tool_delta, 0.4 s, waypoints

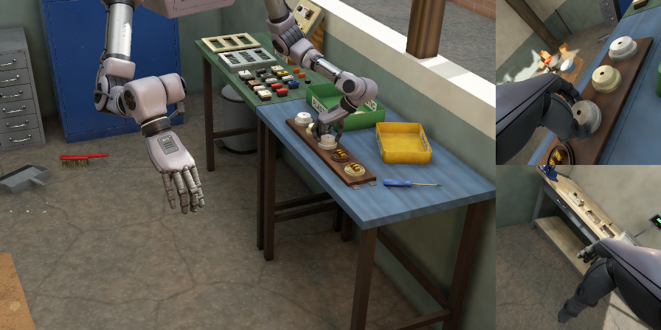R -146 734 1138, 0 100 0, 62 0 -79, 96, tips 15 -12 123, 26 105 124, 5 106 125, -16 106 122, -40 102 103. L 276 1012 1918, 0 100 0, 99 0 -17, 46, tips 15 -16 125, 23 -77 125, 5 -77 126, -11 -40 66, -27 -37 59. Base. Camera 1820, 0 50 86, 100 0 0

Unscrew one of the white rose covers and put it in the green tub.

R500500500 L500500500500500449483t504465490i498520496m500520494r500500495l500500496 B500500500
